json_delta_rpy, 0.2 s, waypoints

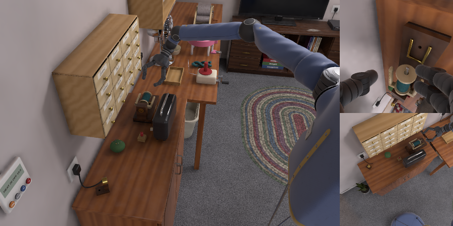R 993 -573 154, 29 67 -68, -85 -13 -50, 62, tips 0 -43 177, 15 41 178, -15 42 178. Camera 424 762 1074, 24 -73 -63, -95 -32 0

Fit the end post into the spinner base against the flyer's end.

{"arm": {"position": {"x": -17.0, "y": 10.4, "z": 13.3}, "rotation": {"roll": -1.6, "pitch": 0.0, "yaw": -5.0}, "grip": 0.35, "thumb": {"thumb_x": 0.0, "thumb_y": 5.0, "thumb_z": 0.0}, "index": {"index_x": 0.0, "index_y": -5.0, "index_z": 0.0}, "middle": {"middle_x": 0.0, "middle_y": -5.0, "middle_z": 0.0}}}
